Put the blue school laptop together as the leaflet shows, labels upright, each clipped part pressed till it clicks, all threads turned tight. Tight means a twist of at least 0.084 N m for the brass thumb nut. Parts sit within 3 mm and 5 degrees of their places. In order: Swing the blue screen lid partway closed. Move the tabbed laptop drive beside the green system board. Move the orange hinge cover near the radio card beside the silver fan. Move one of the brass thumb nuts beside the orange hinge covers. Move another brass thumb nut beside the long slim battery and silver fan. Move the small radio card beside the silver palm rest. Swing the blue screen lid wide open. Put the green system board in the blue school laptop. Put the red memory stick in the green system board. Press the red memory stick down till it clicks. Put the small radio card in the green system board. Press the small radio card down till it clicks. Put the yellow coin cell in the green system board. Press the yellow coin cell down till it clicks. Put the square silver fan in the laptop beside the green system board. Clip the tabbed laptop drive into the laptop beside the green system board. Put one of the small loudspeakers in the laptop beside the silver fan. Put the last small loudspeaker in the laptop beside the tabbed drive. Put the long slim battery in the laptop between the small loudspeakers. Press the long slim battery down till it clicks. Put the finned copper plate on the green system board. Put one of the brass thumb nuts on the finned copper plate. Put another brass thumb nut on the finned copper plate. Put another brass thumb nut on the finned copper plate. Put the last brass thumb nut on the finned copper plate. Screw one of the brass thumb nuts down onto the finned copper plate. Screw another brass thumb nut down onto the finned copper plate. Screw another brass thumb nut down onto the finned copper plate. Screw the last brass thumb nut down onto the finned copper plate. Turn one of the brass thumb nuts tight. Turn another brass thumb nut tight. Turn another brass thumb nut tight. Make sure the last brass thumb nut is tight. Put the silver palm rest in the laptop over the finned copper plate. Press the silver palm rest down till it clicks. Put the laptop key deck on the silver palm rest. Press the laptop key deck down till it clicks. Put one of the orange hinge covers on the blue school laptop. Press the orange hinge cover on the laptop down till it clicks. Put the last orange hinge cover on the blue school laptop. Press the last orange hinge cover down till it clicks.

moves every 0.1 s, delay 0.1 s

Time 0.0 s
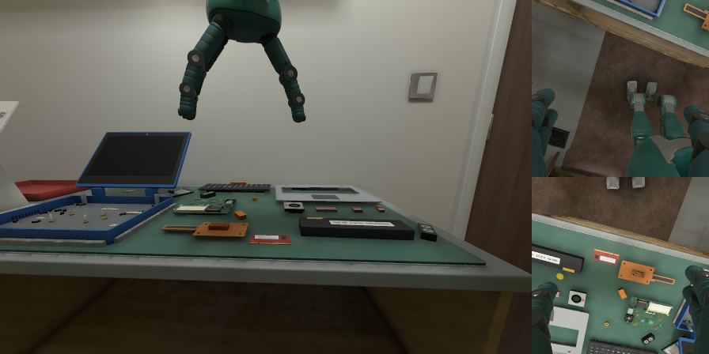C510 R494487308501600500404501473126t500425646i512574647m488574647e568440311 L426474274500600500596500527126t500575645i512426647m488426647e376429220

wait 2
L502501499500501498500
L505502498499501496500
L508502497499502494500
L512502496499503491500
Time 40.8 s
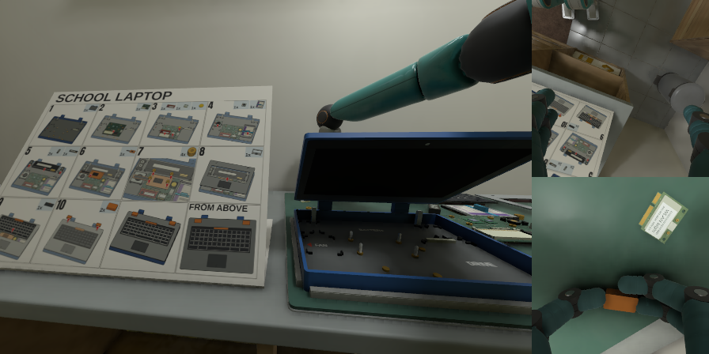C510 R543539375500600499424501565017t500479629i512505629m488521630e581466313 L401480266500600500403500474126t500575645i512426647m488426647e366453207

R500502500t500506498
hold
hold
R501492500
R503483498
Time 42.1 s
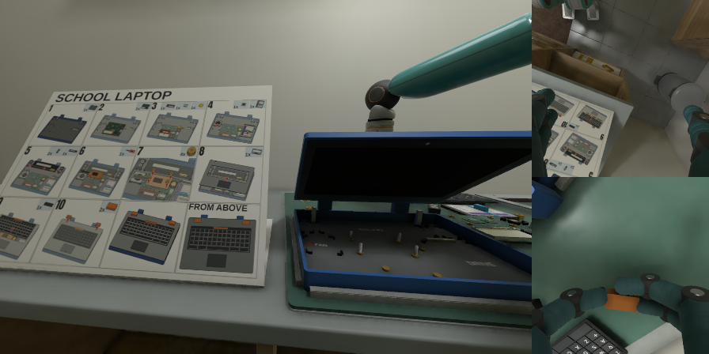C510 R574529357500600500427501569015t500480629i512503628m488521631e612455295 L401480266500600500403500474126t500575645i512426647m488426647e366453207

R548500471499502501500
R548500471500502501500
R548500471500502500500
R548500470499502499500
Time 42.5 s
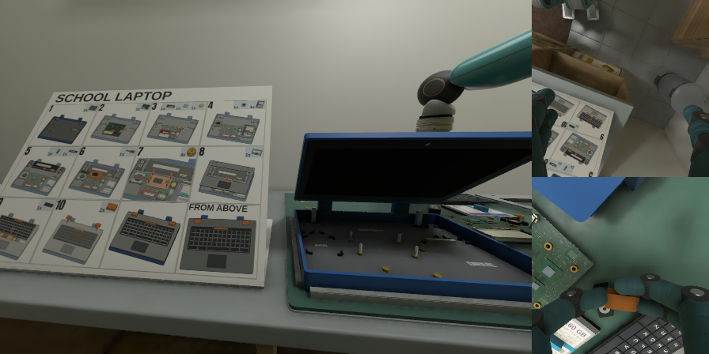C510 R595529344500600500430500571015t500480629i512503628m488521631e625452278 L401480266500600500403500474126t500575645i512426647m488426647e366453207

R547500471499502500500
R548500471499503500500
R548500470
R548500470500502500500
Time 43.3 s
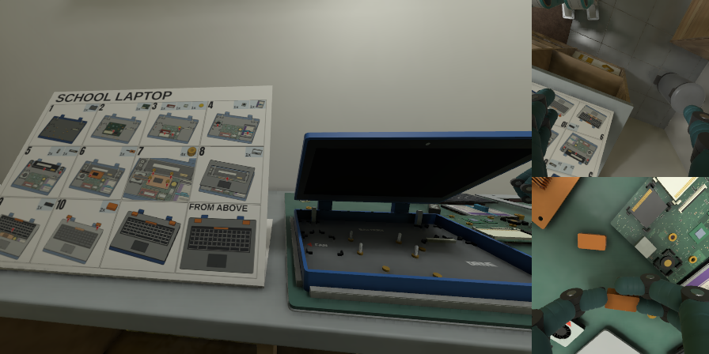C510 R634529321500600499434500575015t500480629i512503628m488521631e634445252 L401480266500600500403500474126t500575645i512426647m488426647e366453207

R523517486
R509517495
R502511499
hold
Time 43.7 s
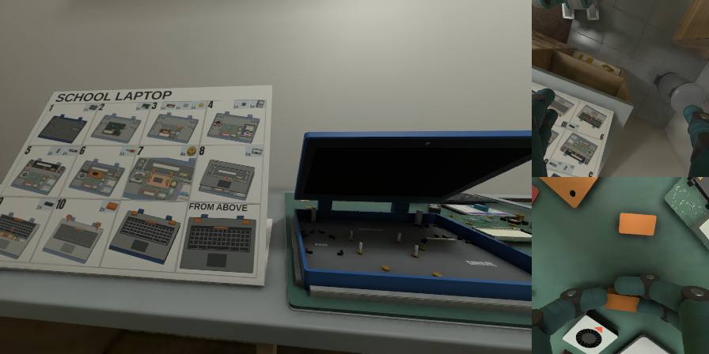C510 R643536316499600499435500576015t500480629i512503628m488521631e635445249 L401480266500600500403500474126t500575645i512426647m488426647e366453207

hold
hold
R500501500
R500504500
R500506500
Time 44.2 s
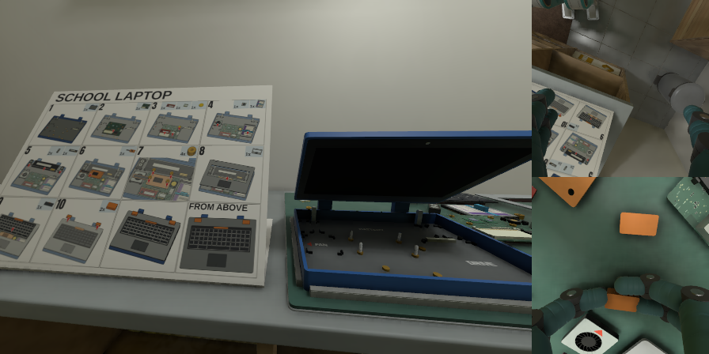C510 R643537316499600499435500576015t500480629i512503628m488521631e635445250 L401480266500600500403500474126t500575645i512426647m488426647e366453207

R500505500
R500505500
R499506499
R499506499
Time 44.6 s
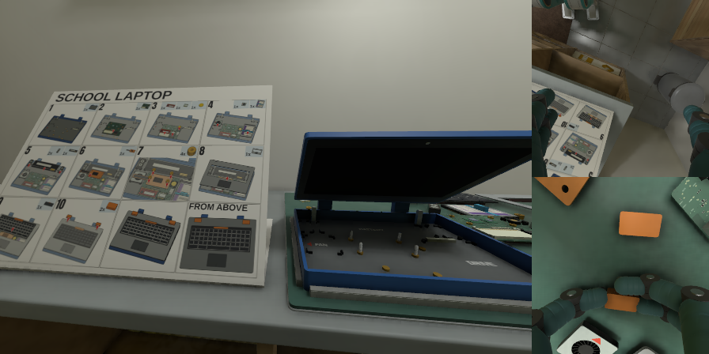C510 R643539316499600500435500576015t500480629i512503628m488521630e635446251 L401480266500600500403500474126t500575645i512426647m488426647e366453207

R500500500
hold
hold
hold
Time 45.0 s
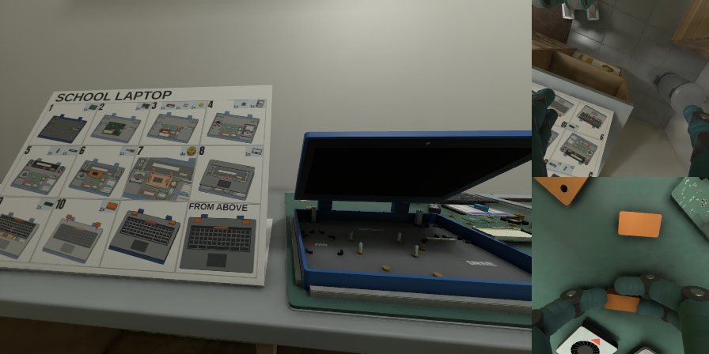C510 R643539316499600499435500576015t500480629i512503628m488521630e635446251 L401480266500600500403500474126t500575645i512426647m488426647e366453207

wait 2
R500500499t500503499m500495498
Rt500501500m500499500
Rt500499500i500501500m500501500
Rt500497500i500503500m500503500
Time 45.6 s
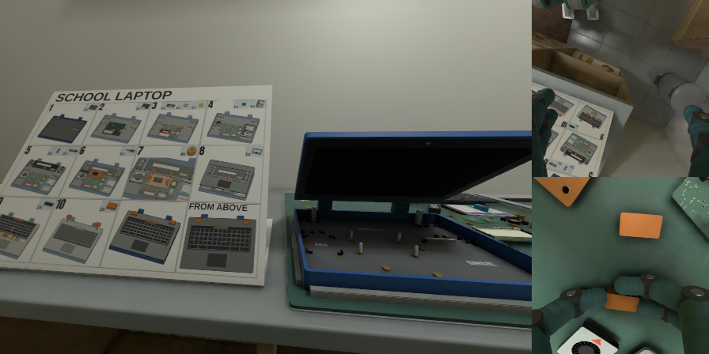C510 R643539316499600499435500576016t500479630i512503628m488522631e635446251 L401480266500600500403500474126t500575645i512426647m488426647e366453207

Rt500496499i500505500m500504500
Rt500494501i500510501m500507500
Rt500492501i500519502m500513503
Rt500495501i500519502m500513503
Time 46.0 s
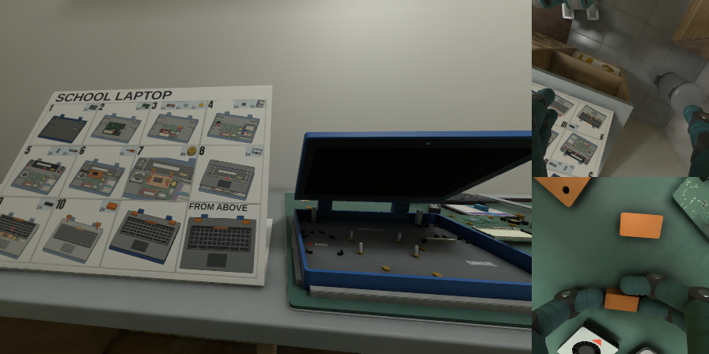C510 R643539316499600499435500576030t500474630i512513629m488528631e635446251 L401480266500600500403500474126t500575645i512426647m488426647e366453207

Rt500496501m500512503
Rt500499500i500507501m500511504
Rt500500499
hold
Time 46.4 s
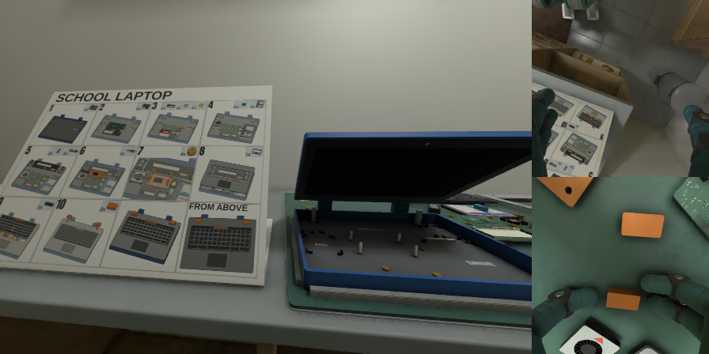C510 R643539316499600500436500576043t500470630i512527631m488534632e635445250 L401480266500600500403500474126t500575645i512426647m488426647e366453207

Ri500501500
Rm500509503
hold
Rm500509504
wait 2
R498493502499500500500t500507501i500493500m500495500
R496484504499502500500t500512500i500489500m500488498
R490478510499512500500t500510500i500495500m500487496
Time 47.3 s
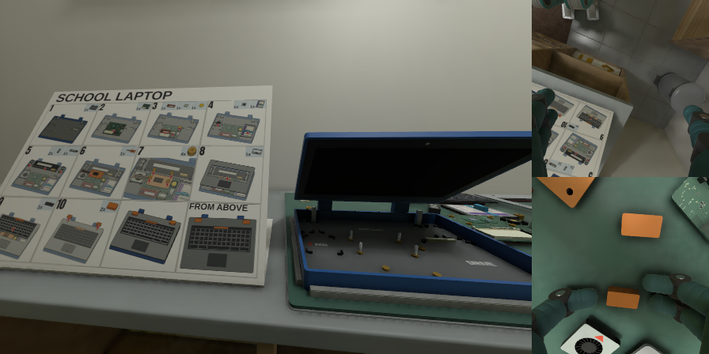C510 R642536316499600499436500577039t500474630i512525631m488534634e635445249 L401480266500600500403500474126t500575645i512426647m488426647e366453207

R481477516500522500500i500495500m500491498
R472486524500531500500t500498500i500497500m500494499
R466496529500538500500t500498500m500495500
R463500531500541500500t500500499m500495500
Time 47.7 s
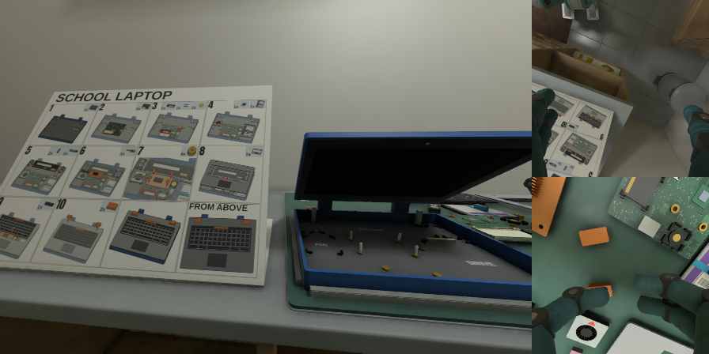C510 R633529324499600499468501595023t500480630i512518631m488521631e634446256 L401480266500600500403500474126t500575645i512426647m488426647e366453208

R463500531500542499500t500499500m500499500
R464501531500542499500t500503499i500497499m500497499
R463501531500541500500t500502500i500499500m500498500
R463500529501541500500t500503499i500498499m500497499
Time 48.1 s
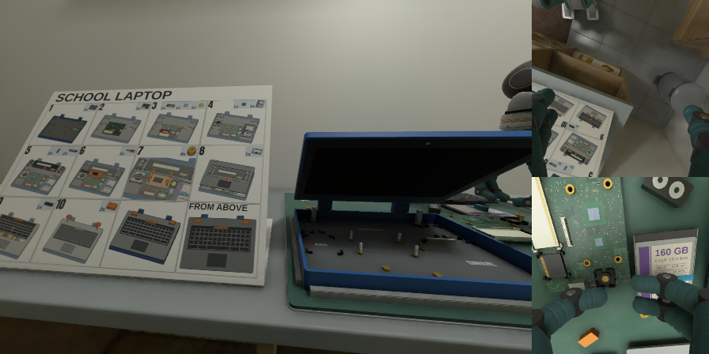C510 R617529337500600498530502595020t500481629i512516630m488518630e630450270 L401480266500600500403500474126t500575645i512426647m488426647e366453207

R462500526501542499500t500501500i500501500m500499500
R459500518500542499500e486504525
R455501510500541500500t500500501
R450500505501536500500m500501500
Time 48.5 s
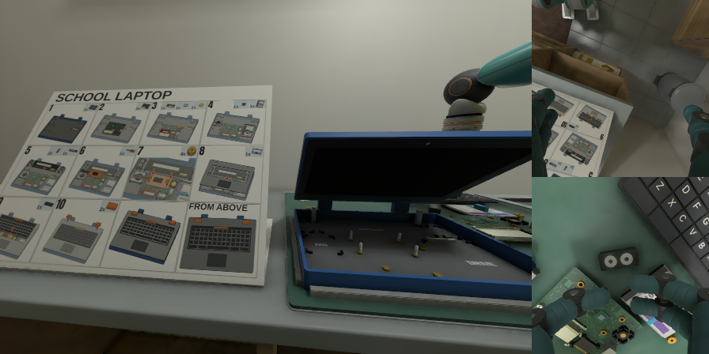C510 R599529347501600498580501560017t500482629i512516630m488516630e624453281 L401480266500600500403500474126t500575645i512426647m488426647e366453207

R446501501501529500500
R444500500500518500500
R444500499500508500500
R444500499
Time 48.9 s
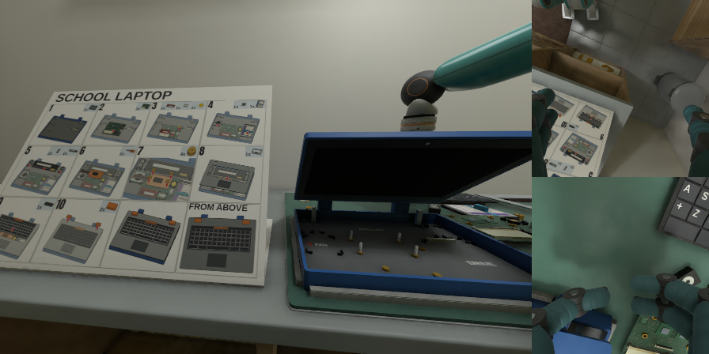C510 R579529347501600498596500528018t500482630i512517630m488517630e619454287 L401480266500600500403500474126t500575645i512426647m488426647e366453207

R444500500e475503526
R444500500e473500525
R445501499
R447501499
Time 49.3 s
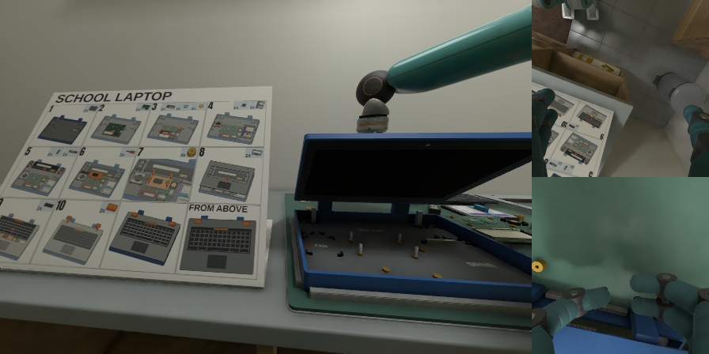C510 R554529346501600499596499526018t500482630i512517630m488517630e608456298 L401480266500600500403500474126t500575645i512426647m488426647e366453207

R451500500
R467507499
R484512500
R495509500
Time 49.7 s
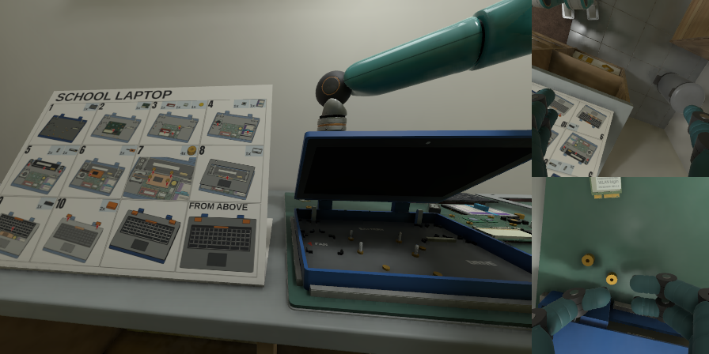C510 R534530346501600498596499526018t500482630i512517630m488517630e595459307 L401480266500600500403500474126t500575645i512426647m488426647e366453208

hold
hold
hold
R500502500
R499504500
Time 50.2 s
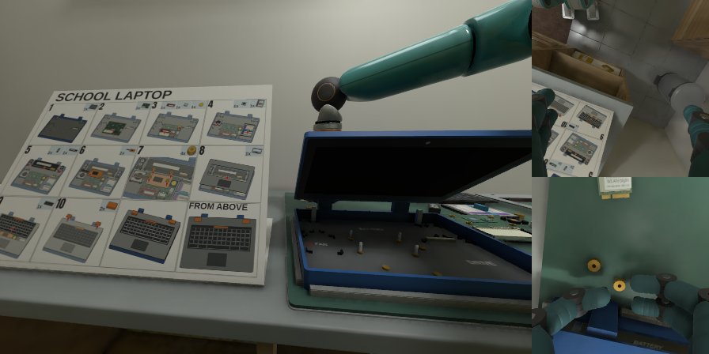C510 R533532346501600499596500526018t500482630i512517630m488517630e595459307 L401480266500600500403500474126t500575645i512426647m488426647e366453208

R498504500
R498504500501500500500
R498505500
R498505500
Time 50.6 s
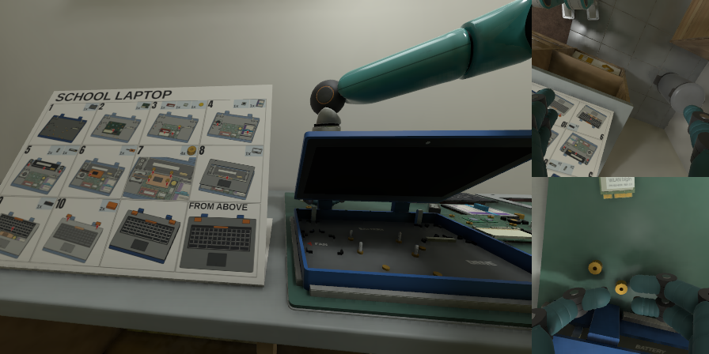C510 R532534346501600499596499526018t500482630i512517630m488517630e594460308 L401480266500600500403500474126t500575645i512426647m488426647e366453207

R499505501
R500505501
R500505500
R500505500
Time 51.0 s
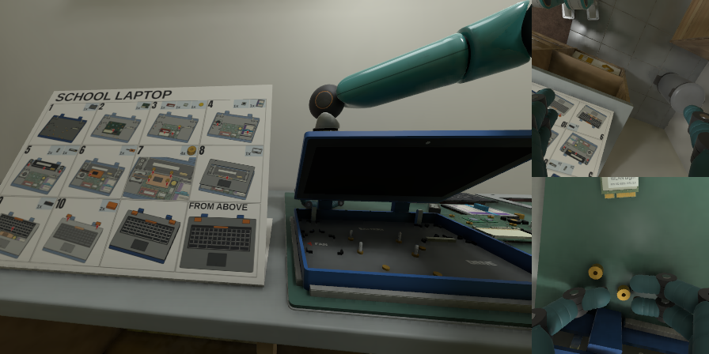C510 R532536346501600499596499526018t500482630i512517630m488517630e594461308 L401480266500600500403500474126t500575645i512426647m488426647e366453207

R500505500
R500505500
R500505500
R500505500
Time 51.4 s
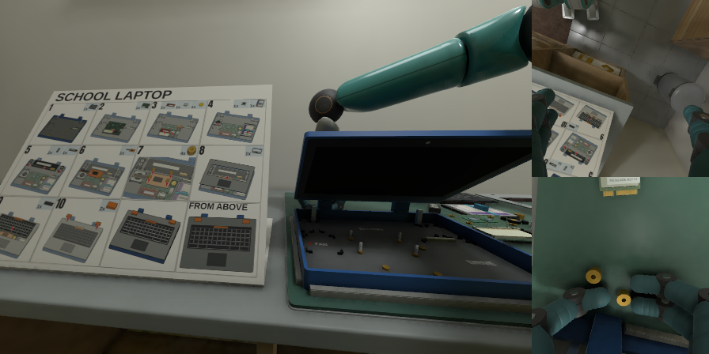C510 R532538346501600499596499526018t500482629i512517630m488517630e593462308 L401480266500600500403500474126t500575645i512426647m488426647e366453207

R500500500
hold
Rt500499501
hold
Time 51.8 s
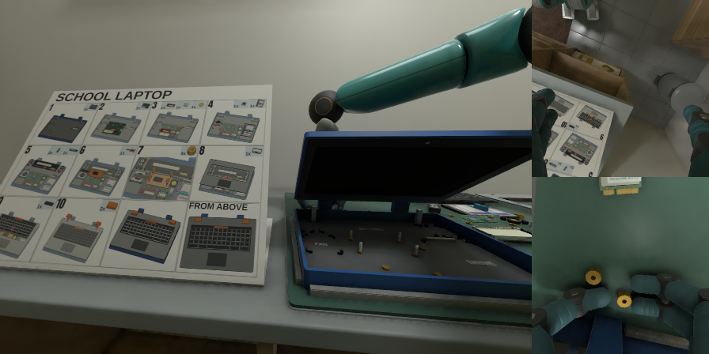C510 R532538346501600499596499526018t500482629i512517630m488517630e593462308 L401480266500600500403500474126t500575645i512426647m488426647e366453208

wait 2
R500500500t500504500i500496500m500496500
Rt500505500i500495500
Rm500496500
Rt500504500i500495500m500496500
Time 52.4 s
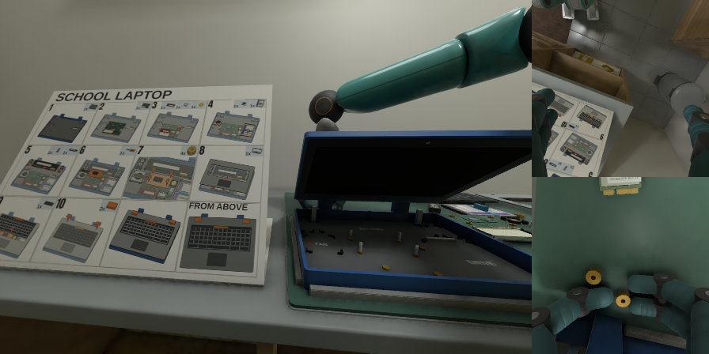C510 R532538346501600499596499526010t500486629i512513630m488514630e593462308 L401480266500600500403500474126t500575645i512426647m488426647e366453207

Rt500503500i500495500m500496500
Rt500503500i500495500m500495500
R500501500t500498500i500495500m500501500
Ri500495500
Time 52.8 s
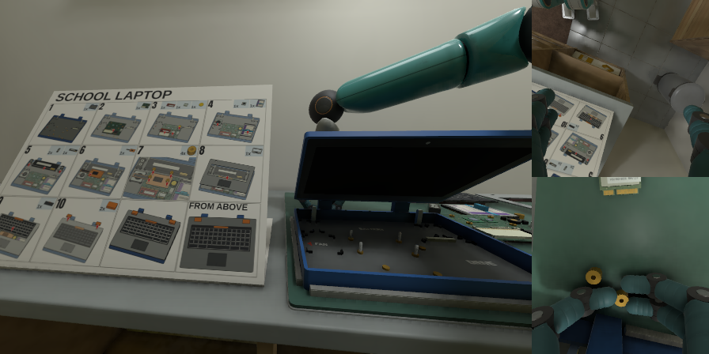C510 R532538346501600499596499526005t500488630i512507630m488512631e593462308 L401480266500600500403500474126t500575645i512426647m488426647e366453208

R500502500t500502499i500500499m500498499
Rt500504499i500500499m500496499
Rt500504499
R500502500
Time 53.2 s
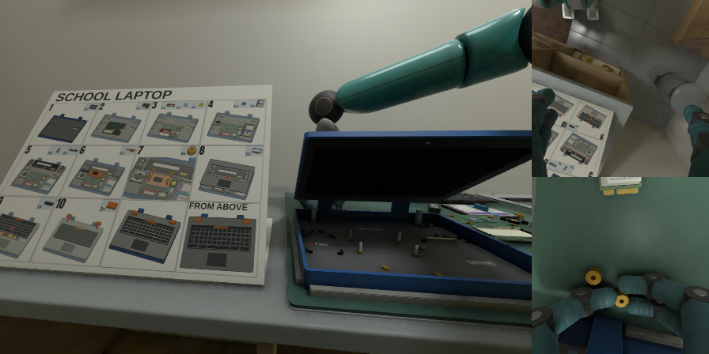C510 R532538346501600499596499526004t500488629i512506630m488512631e593462308 L401480266500600500403500474126t500575645i512426647m488426647e366453208

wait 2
R501493500
R503484500500501500500
R512477500500504500500i500499500m500495498
R524478500500506500500
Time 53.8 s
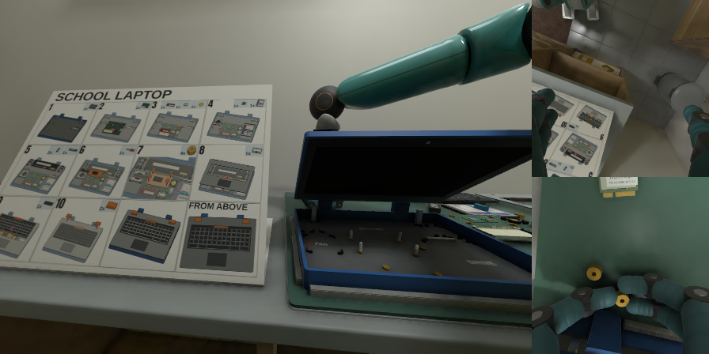C510 R533534346501600499597499525004t500489629i512506630m488512631e596460307 L401480266500600500403500474126t500575645i512426647m488426647e366453207

R538485501500510500500
R548495501500513500500
R553500501500514500500
R553500500500514500500e528494475
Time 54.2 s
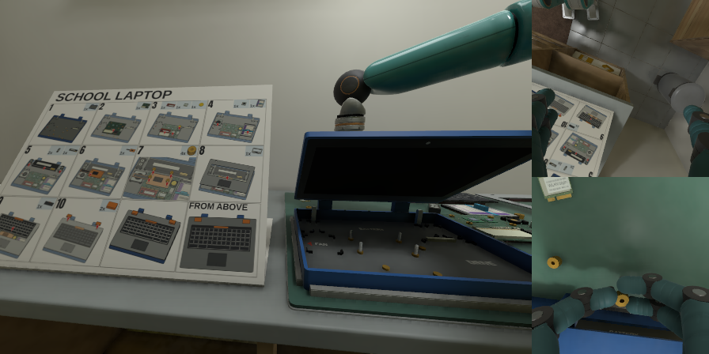C510 R551529346501600500600499509003t500489630i512505630m488512631e608457298 L401480266500600500403500474126t500575645i512426647m488426647e366453207

R553499498500514500500e525490475
R553500495500515500500e525492473
R552500492500515500500
R552500489500514499500
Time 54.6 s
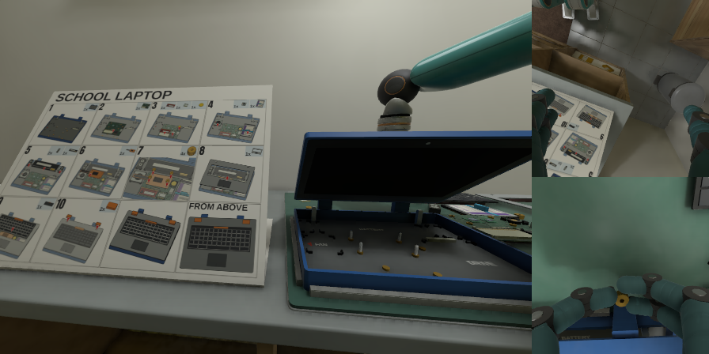C510 R574529345500600499599500487003t500489630i512505630m488512631e620454286 L401480266500600500403500474126t500575645i512426647m488426647e366453207

R551500486500514499500
R550500483500514500500
R550500481500514500500
R549500479500514500500
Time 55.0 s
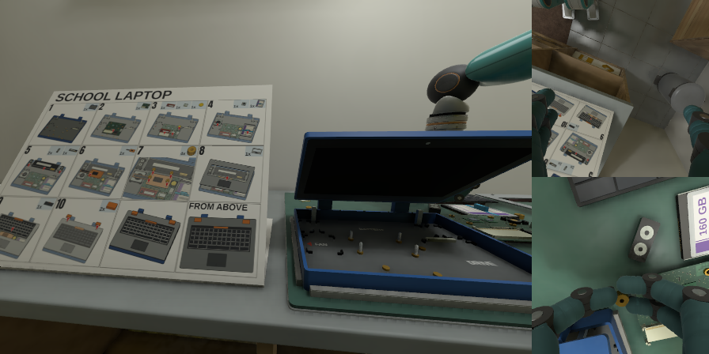C510 R596529339500600499594500466003t500489630i512505630m488512631e628451273 L401480266500600500403500474126t500575645i512426647m488426647e366453207

R547500476500515500500
R546499474500515499500
R544499471499514499500
R542500469500514500500e507492466
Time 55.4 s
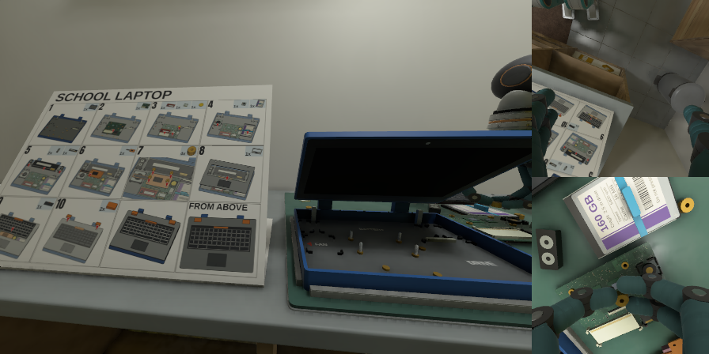C510 R617529329500600499584499446003t500489630i512505630m488512631e633446258 L401480266500600500403500474126t500575645i512426647m488426647e366453207

R541500467500514500500e506493465
R540501466500514500500
R537506469500513500500
R530512474500510500500
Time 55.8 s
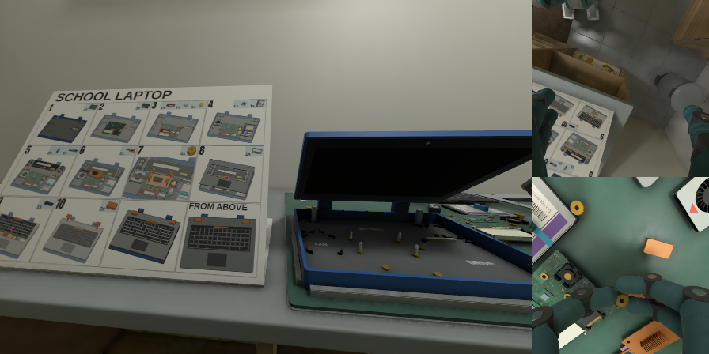C510 R635530314500600499570500429003t500489630i512505630m488512631e635443245 L401480266500600500403500474126t500575645i512426647m488426647e366453207

R518516485500506499500
R508516494
R502510499
R500504500
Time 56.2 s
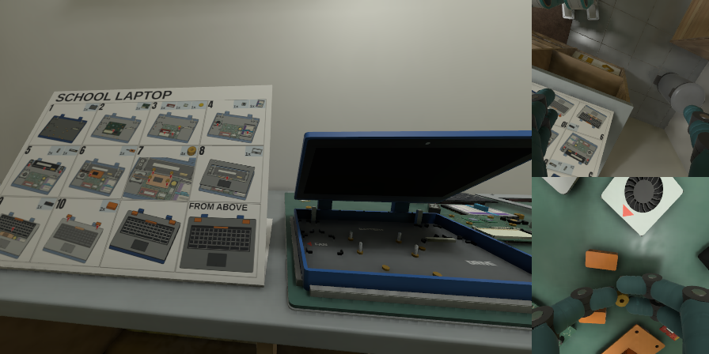C510 R641536309500600499565499424003t500489630i512505630m488512631e635443244 L401480266500600500403500474126t500575645i512426647m488426647e366453207

hold
hold
hold
R500502501
R500504501
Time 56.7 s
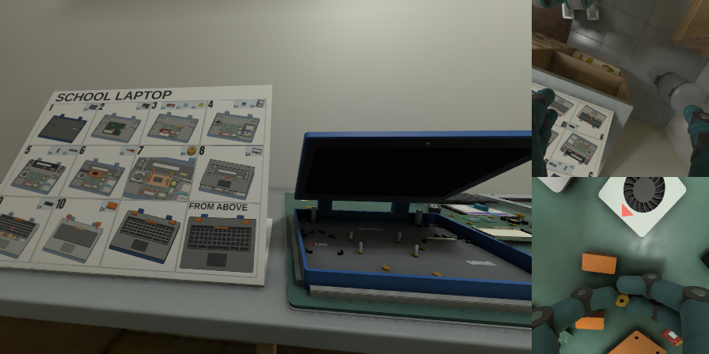C510 R641536309500600499565499424003t500489630i512505630m488512631e635443244 L401480266500600500403500474126t500575645i512426647m488426647e366453207

R500505500
R499505500499500501500
R499505500
R500505500
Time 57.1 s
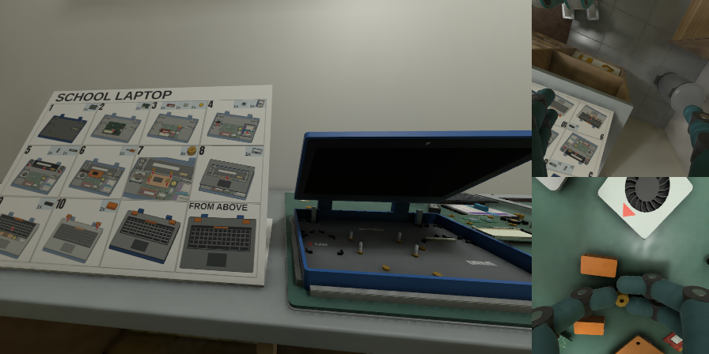C510 R641539309499600499565499424003t500489630i512505630m488512631e635443246 L401480266500600500403500474126t500575645i512426647m488426647e366453207

R500500500
hold
hold
hold
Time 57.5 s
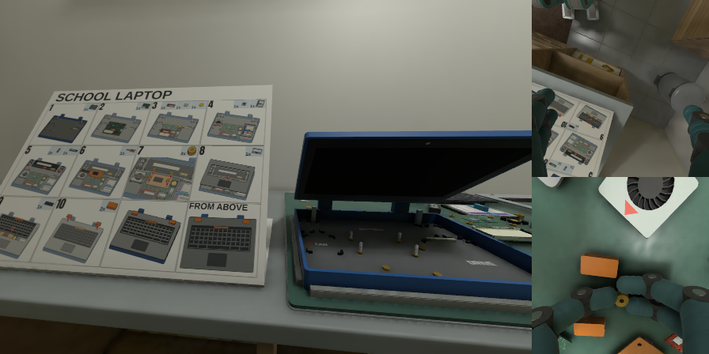C510 R641539309499600498565499424003t500488630i512505630m488512631e635443246 L401480266500600500403500474126t500575645i512426647m488426647e366453207

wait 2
R501500500
Rt500501499m500498499
Rt500499500m500501500
Rt500498500i500502500m500502500
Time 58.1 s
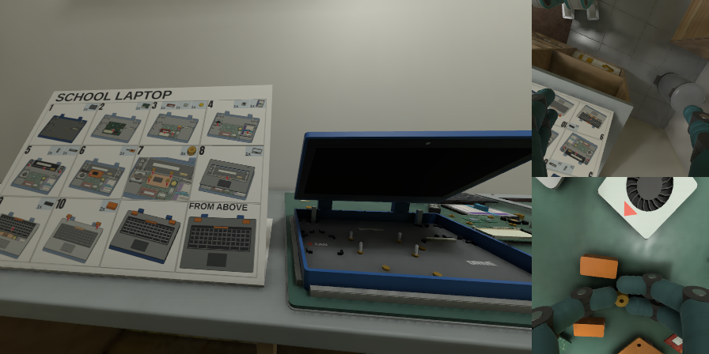C510 R641539309499600499565499424003t500488630i512505630m488512631e635443246 L401480266500600500403500474126t500575645i512426647m488426647e366453207

Rt500497500i500504500m500504500
Rt500496500i500505500m500505500
Rt500495500i500510501m500505500
Rt500496500
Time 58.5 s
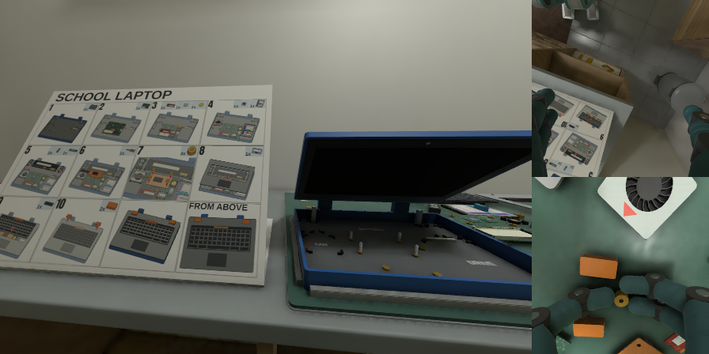C510 R641539309499600499565499424011t500485630i512509630m488516631e635443246 L401480266500600500403500474126t500575645i512426647m488426647e366453207

hold
Rm500499500
hold
hold
R500491500
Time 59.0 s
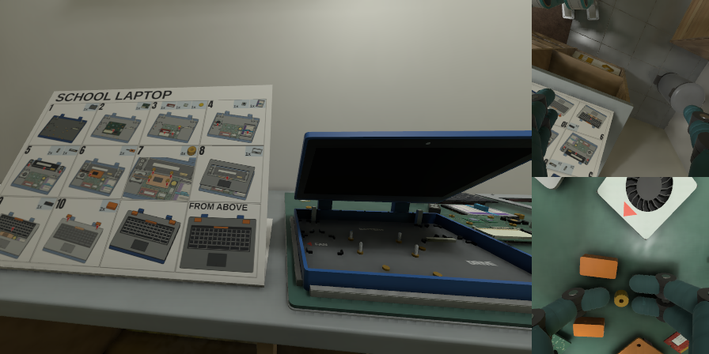C510 R641539309499600499565499424019t500481629i512516631m488518631e635443246 L401480266500600500403500474126t500575645i512426647m488426647e366453207

R498482502t500501500
R491476507500498500500
R482476515500494500500
R471484525500490500500
